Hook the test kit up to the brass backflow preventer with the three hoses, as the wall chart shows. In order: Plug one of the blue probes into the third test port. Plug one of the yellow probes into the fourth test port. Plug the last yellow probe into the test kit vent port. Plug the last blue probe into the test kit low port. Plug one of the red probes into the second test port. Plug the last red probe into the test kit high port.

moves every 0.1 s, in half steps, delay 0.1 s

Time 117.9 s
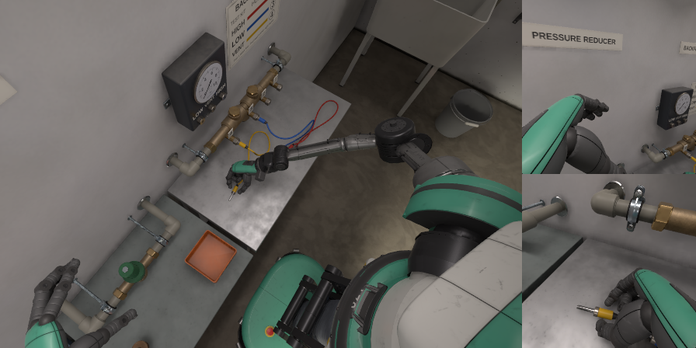C566 R494743342475587457414500551013t515527624i515566625m506544574r490540566l478539559e601660345 L449625252522565573571541442096t515512623i521394624m504394625r487393622l472396602e494659151

R502504501t500502500i500499500
R502506501t500504500i500496500
R503508502
Rt499504500i500496500
Rt499504500i500496500
Rt499504500i500495500
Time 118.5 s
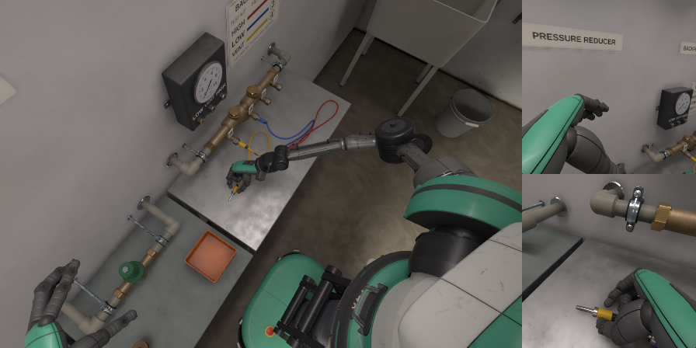C566 R494743343474587457414499551008t516531624i516563625m506544574r490540566l478539559e601660345 L449625252522565573571541442096t515512623i521394624m504394625r487393622l472396602e495659151

Rt499504500i500495500
R503506499t499504500i500494500
R504498498t499505500i500494500
R504490500t499503499i500495499
R507484507502504497500t501510497i502489496m500500498r500501498l501500499
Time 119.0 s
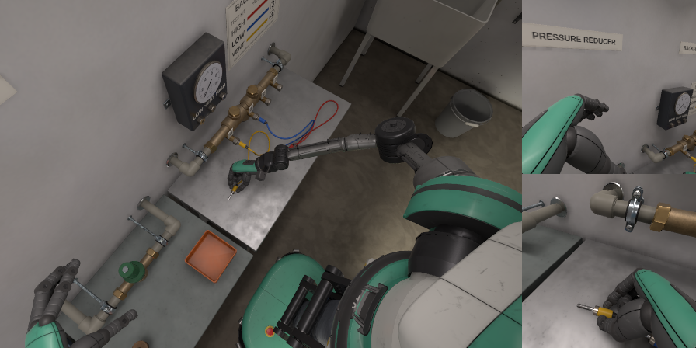C566 R495743343475587457414500551002t515534625i515559627m506544574r490540566l478539559e602659346 L449625252522565573571541442096t515512623i521394624m504394625r487393622l472396602e495659151

R510480514505508496500t501513496i502487495m500500497r500500497l501500497
R517486522508512495500t501509497i502492497
R521492530508514495500m500500497r500500497
R521496530508514495500m500500497r500500497l500500498
R519498529508514495500t501508498i501492497m500500497l500500498
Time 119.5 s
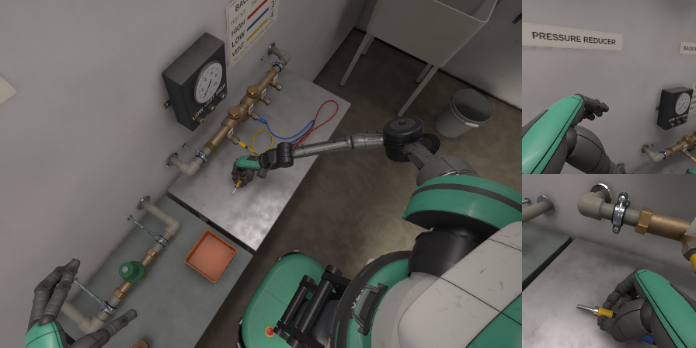C566 R499740348475590464419500559001t515535624i517558626m506544571r490540562l479539556e608659346 L449625252522565573571541442096t515512623i521394624m504394625r487393622l472396602e494659151

R513506520507510497500m500500497r500500497l500501498
R508514510
R503516502500502500500m500500497r500501498l500501498
R502512501
R502510501
